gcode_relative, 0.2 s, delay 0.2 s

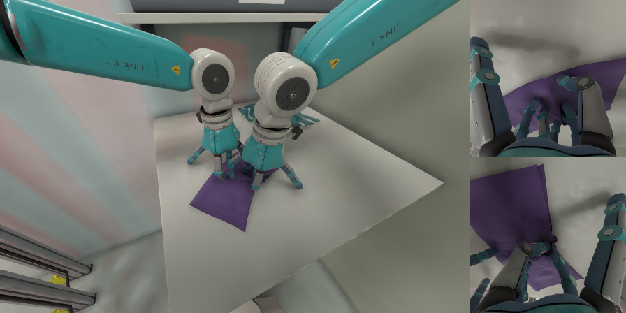R 385 -80 13, 3 8 -100, -96 29 -1, 2, tips 0 -4 121, 96 0 109, 0 11 122, -50 0 123. L 433 -16 13, -2 -9 -100, 96 -29 1, 42, tips 0 28 123, 96 0 109, 0 -27 123, -46 0 124. Base. Head -6 42. Camera 159 -9 297, 74 -8 -67, -10 -99 0

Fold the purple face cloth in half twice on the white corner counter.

T1 G91 G1 X0.0 Y0.0 Z0.0 A0.0 B0.0 C0.0 S0.0
T2 G91 G1 X0.0 Y0.0 Z0.0 A0.0 B0.0 C0.0 S20.9
T2 M100 (thumb) 0.0 -5.5 0.1
T2 M100 (middle) 0.0 0.2 0.1
